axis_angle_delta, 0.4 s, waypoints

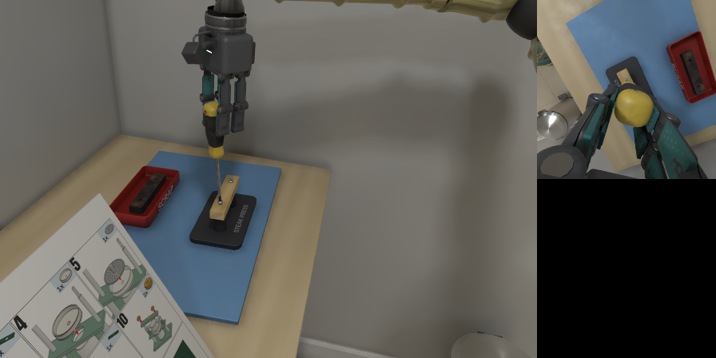R 722 -359 1057, 0 2 -100, 91 -41 0, 31. Base. Camera 346 209 1360, 38 -76 -53, -88 -48 7

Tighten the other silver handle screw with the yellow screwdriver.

position: -0.4 0.0 -0.4; rotation: -0.01 0.01 -1.00 50.1; gripper: 2.2
base: 0.0 0.0 0.0
